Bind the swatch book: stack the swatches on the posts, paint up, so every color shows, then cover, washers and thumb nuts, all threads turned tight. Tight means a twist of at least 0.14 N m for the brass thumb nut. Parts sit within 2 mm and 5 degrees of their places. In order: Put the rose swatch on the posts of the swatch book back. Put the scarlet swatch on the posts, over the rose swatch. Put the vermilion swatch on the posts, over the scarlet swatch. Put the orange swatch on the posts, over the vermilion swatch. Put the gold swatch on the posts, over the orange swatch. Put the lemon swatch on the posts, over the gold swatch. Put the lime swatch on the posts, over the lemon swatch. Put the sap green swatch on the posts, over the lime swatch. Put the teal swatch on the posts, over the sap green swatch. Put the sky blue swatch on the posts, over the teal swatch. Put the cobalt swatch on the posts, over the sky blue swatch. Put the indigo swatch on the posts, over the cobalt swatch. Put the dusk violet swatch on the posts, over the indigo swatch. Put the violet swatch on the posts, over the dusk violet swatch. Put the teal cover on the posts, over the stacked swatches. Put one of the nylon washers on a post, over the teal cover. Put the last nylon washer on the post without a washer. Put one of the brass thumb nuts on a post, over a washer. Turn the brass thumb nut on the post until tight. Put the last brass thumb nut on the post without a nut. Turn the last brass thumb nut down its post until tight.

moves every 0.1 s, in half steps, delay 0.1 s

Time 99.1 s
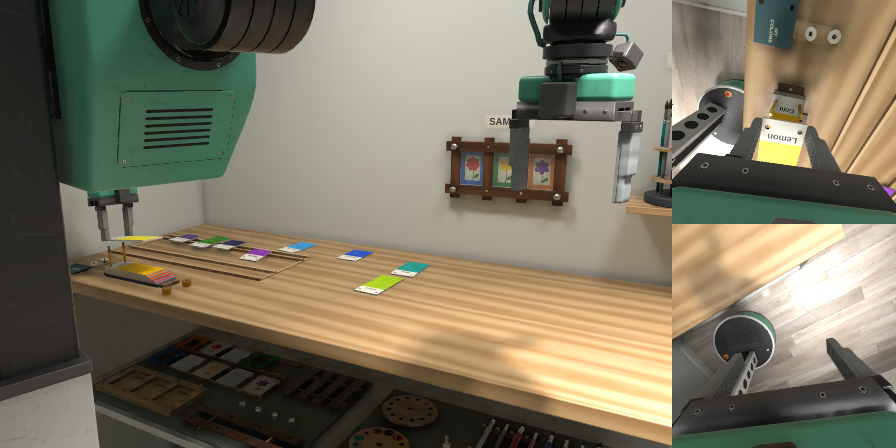C512 R558528412499600500566501424110e529418342 L360583589505599486551509585058e308462553

L490502502
L490502502
L492504501
L496508501
L498508498
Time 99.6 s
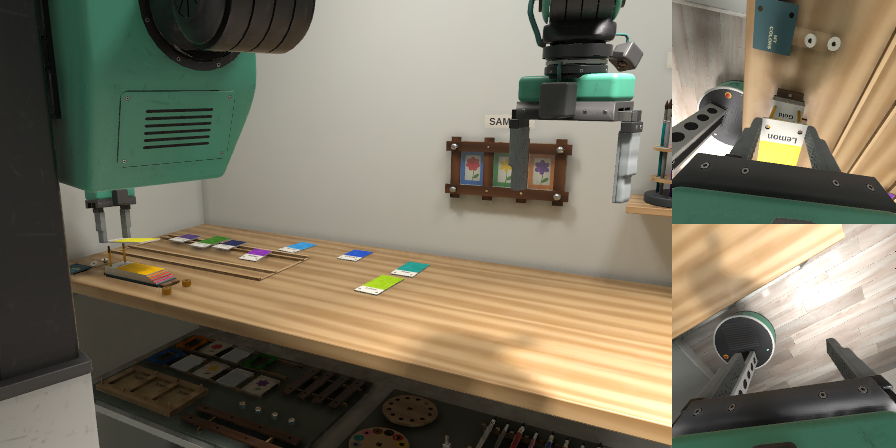C512 R558528412499600500566501424110e529418342 L359584590505599486551509585058e308463553

L500508498
L500508498
L500508498
L500510498
L498510500
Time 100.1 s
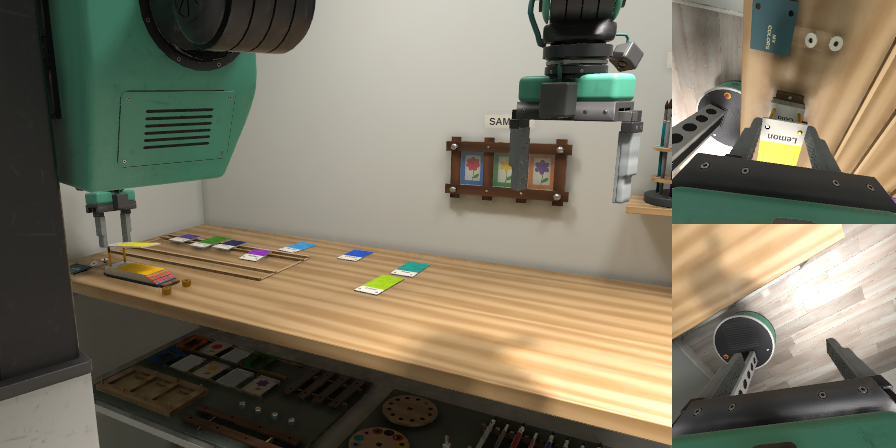C512 R558528412499600500566501424110e529418342 L359587590505599486551509585058e309464555

L498510500
L498508500
L498510500
L498510500
L498510500
